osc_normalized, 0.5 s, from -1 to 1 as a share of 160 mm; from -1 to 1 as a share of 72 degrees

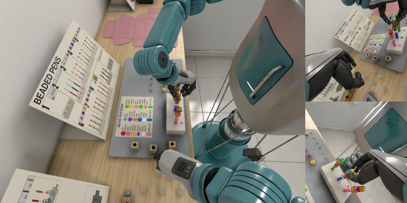R 360 43 175, 0 1 -100, -94 -34 0, 17, tips 15 31 124, 24 63 125, 6 63 125. L 393 312 212, 0 0 -100, -86 51 0, 13, tips 17 -27 106, 17 -66 107, 6 -44 74. Base. Camera 438 398 660, 2 -55 -84, -100 -3 -1

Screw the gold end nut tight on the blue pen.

[0.000, 0.000, 0.000, 0.005, -0.001, 0.034, 1.00, 0.000, 0.016, 0.001, 0.001, -0.018, -0.001, 0.000, -0.031, -0.001, 0.000, 0.000, 0.000, 0.000, 0.000, 0.000, 0.73, 0.000, 0.000, 0.000, 0.000, 0.000, 0.000, 0.000, 0.000, 0.000, 0.000, 0.000, 0.000]
